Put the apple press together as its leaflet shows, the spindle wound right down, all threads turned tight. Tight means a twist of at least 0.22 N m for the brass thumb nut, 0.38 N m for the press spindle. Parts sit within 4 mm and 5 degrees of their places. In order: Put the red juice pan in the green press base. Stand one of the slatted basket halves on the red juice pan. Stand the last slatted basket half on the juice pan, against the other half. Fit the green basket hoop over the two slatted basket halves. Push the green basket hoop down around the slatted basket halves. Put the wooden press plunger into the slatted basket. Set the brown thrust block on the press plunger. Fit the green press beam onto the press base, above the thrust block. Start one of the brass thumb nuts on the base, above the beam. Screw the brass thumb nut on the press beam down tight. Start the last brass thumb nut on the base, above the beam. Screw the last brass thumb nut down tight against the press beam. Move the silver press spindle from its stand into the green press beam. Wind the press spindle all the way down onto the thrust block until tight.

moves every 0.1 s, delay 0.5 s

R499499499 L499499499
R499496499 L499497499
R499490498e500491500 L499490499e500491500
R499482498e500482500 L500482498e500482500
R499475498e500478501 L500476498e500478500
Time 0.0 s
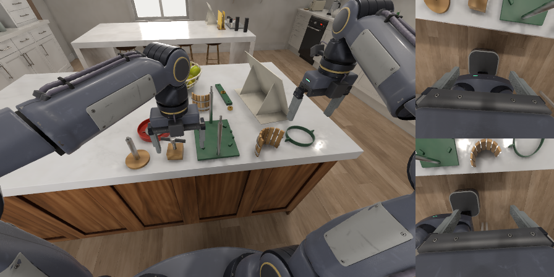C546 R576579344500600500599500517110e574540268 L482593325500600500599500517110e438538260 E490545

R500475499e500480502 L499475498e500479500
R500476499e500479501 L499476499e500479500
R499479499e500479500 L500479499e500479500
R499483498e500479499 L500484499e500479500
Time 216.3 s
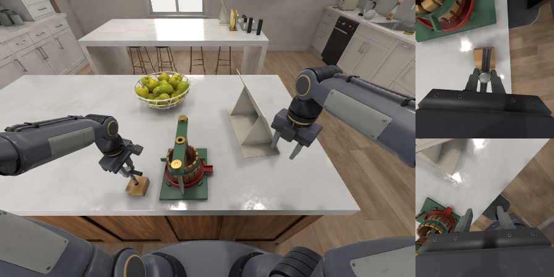C548 R561607328500600500570500429053e578538252 L427639329500600500473500404025e418542262 E500547

hold
L505493501500493500500
L511486503500486500500
L517481505500478500500
L520478507500472500500
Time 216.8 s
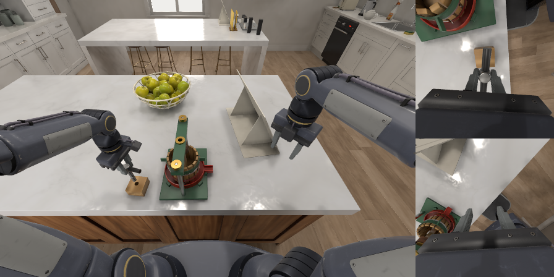C548 R561607328500600500570500428053e578538252 L427636329500600500473500404025e418542260 E500547

L520478507500469500500
L519478506500467500500
L517480505500468500500
L517481506500468500500
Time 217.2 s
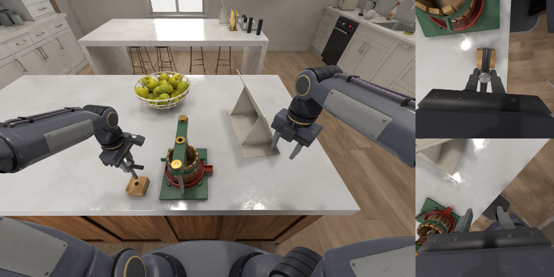C548 R561607328500600500570500429053e578538252 L430633330500600499487499401025e419542260 E500547

L516482506500468500500
L516482506501467500500
L516482505501467500500
L516483504500467500500
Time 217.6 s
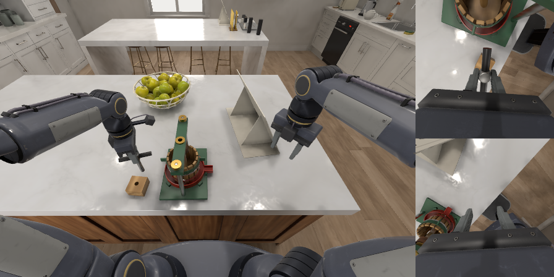C548 R561607328500600500570500429053e578538252 L438624334500600499534499406025e420541261 E500547

L515484504500467500500e501502508
L514483505500467500500
L514483505501467500500
L515483505501467500500
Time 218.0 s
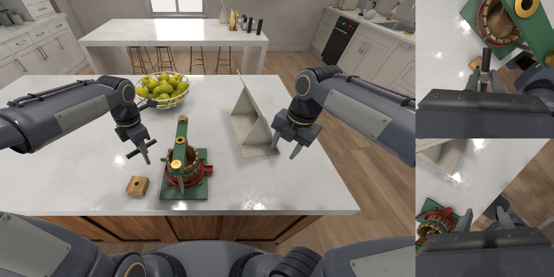C548 R561607328500600500570500429053e578538252 L445616337500600500574500433025e422541264 E500547

L515483504500468500500
L515482504500467499500
L514483505500468500500
L515483505500467500500
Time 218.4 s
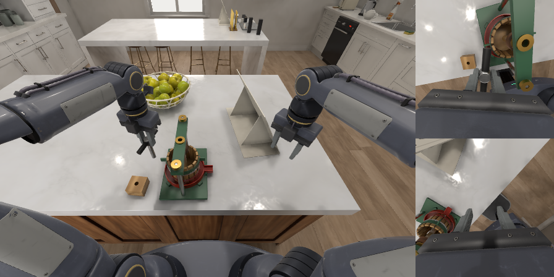C548 R561607328500600500570500428053e578538252 L452609339500600499597500477025e423541267 E500547

L516482505501467500500
L516481505501467500500
L516481505500468500500
L517481506500468500500
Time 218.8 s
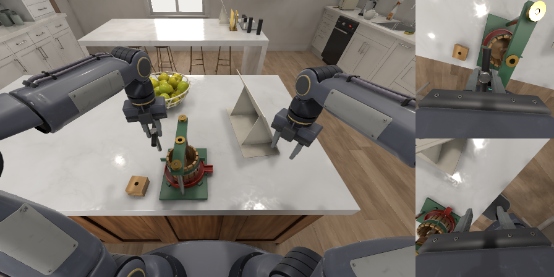C548 R561607328500600500570500429053e578538252 L458602342500600500597500525025e426541270 E500547

L519479506500468500500
L519479506500468500500
L517484505501471500500
L514491504501475500500
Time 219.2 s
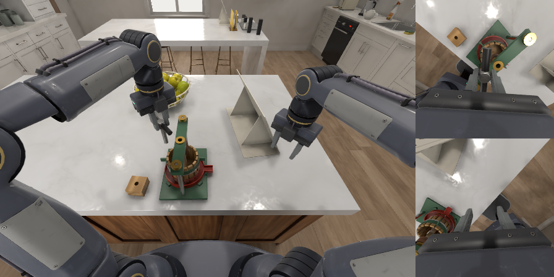C548 R561607328500600500570500429053e578538252 L465594345500600500573500568025e430541274 E500547

L507502502500486500500
L502510500500495500500
L500508499
hold
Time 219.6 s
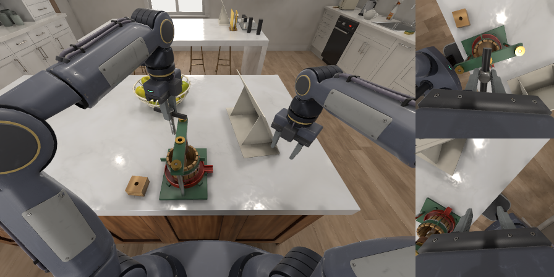C548 R561607328500600500570500429053e578538252 L473586348500600500533500594025e436542279 E500547

hold
L499506498
L498512498
L498514498
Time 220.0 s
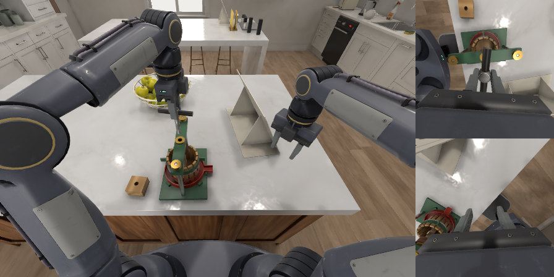C548 R561607328500600500570500429053e578538252 L476588349499600500515500599025e440542281 E500547

L498511499
L499509499501500499500
L499507498501498499500
L499504498500487500500
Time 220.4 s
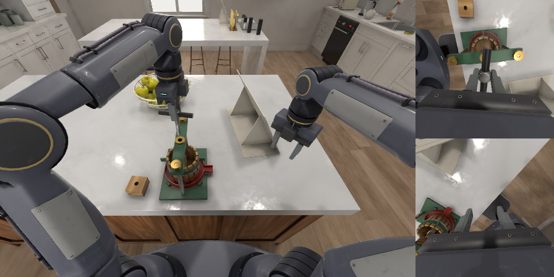C548 R561607328500600500570500429053e578538252 L476590349499600500516500599025e439542281 E500547

L500502499500474500500
L501501499500468500500
L500500499500469500500
L500501499500481500500
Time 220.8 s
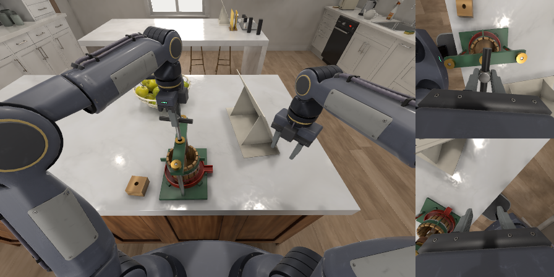C548 R561607328500600500570500429053e578538252 L476595349500600501515499599025e438542280 E500547

L499502499
hold
hold
L499502498500525500500
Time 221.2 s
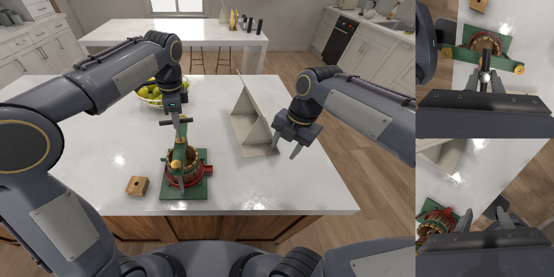C548 R561607328500600500570500429053e578538252 L476597349500600500477500597025e439541279 E500547

L499502498500549500500
L499502498500559500500
L499502499500559500500e490504506
L499502499500559501500
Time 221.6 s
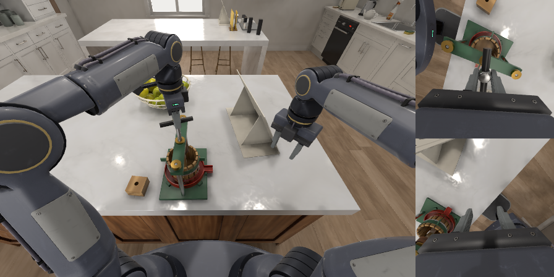C548 R561607328500600500570500429053e578538252 L476597349500600500467500594025e439541279 E500547

L499501499500561500500
L499501499500559500500
L499501499500559500500
L499501499501560500500
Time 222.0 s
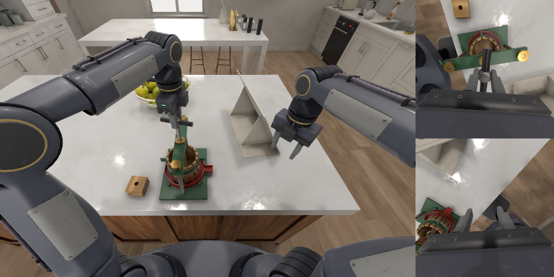C548 R561607328500600500570500429053e578538252 L476597349500600500533500595025e438542280 E500547

L499501499501555500500
L499500499500535500500
hold
L499500499500502500500
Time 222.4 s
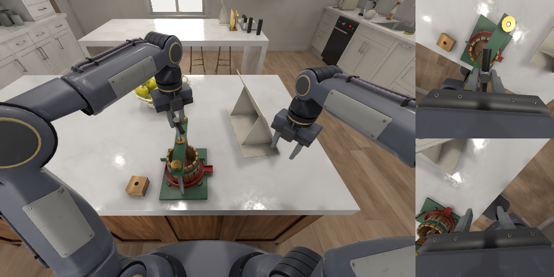C548 R561607328500600500570500429053e578538252 L476597349500600500594500535025e434543282 E500547

hold
hold
L500501499500500500521
hold
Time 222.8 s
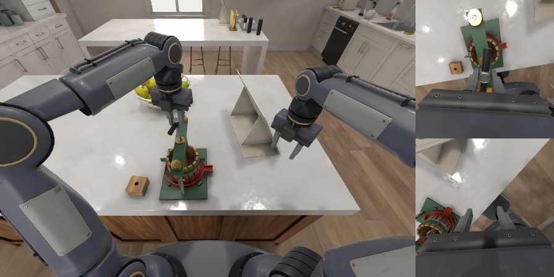C548 R561607328500600500570500429053e578538252 L476598349500600500596500472025e432545283 E500547

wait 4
L499498498
L499491498
L500483499
L501481499
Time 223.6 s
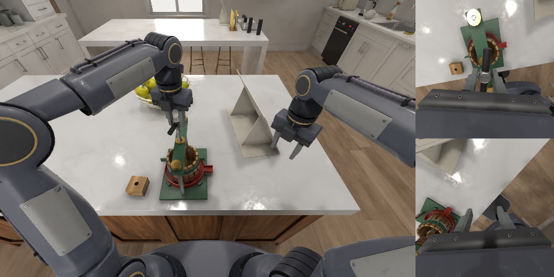C548 R561607328500600500570500429053e578538252 L476598349500600500596500471037e432545284 E500547

L498484499500500500460
L488490502500500501460
L479495506500499500460
L477500508500499500460
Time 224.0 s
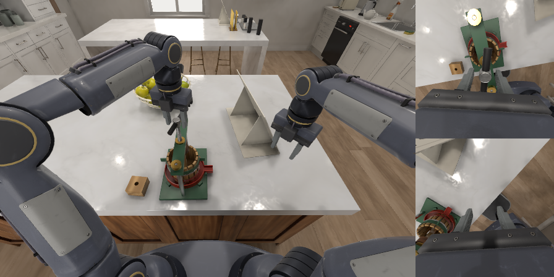C548 R561607328500600500570500429053e578538252 L475597349500600500596500471046e432545283 E500547

L481503509500500500470
L491509509
L501513508
L507513508
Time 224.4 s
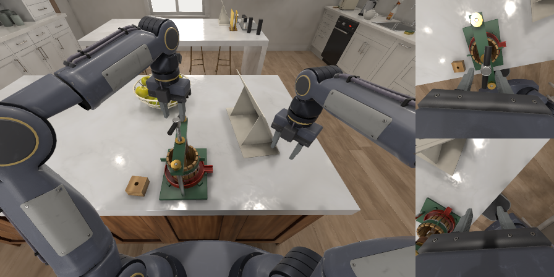C548 R561607328500600500570500429053e578538252 L474590349500600500596500471044e433544283 E500547

L509510509
L512507509
L514503507e506506513
L519500504e508506512
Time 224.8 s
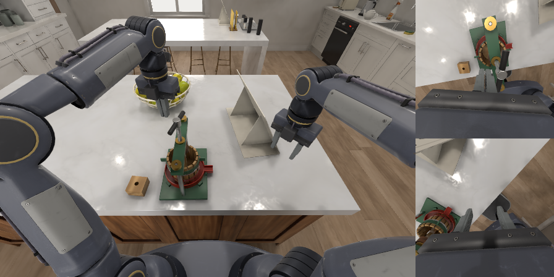C548 R561607328500600500570500429053e578538252 L466592354500600500596500472000e431546285 E500547

L523500500
L527500492
L528500485
L523500476
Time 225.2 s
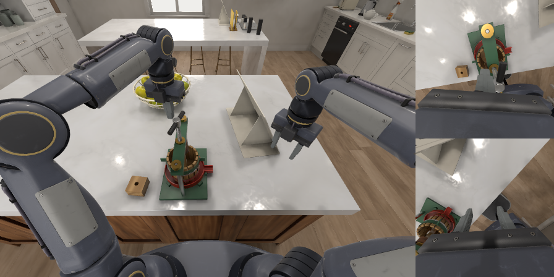C548 R561607328500600500570500429053e578538252 L470597358500600500596500472000e433547289 E500547

L515499470
L504499466
L493500467
L481500472
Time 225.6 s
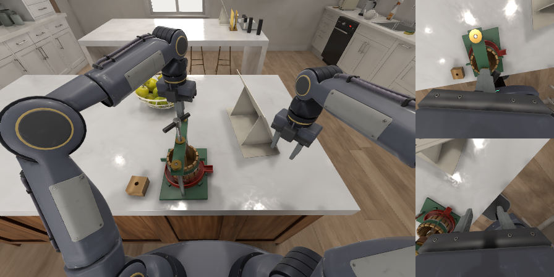C548 R561607328500600500570500429053e578538252 L479597358500600500596500472000e437549293 E500547

L474500479
L469500489500500500500
L467500500
L469500511
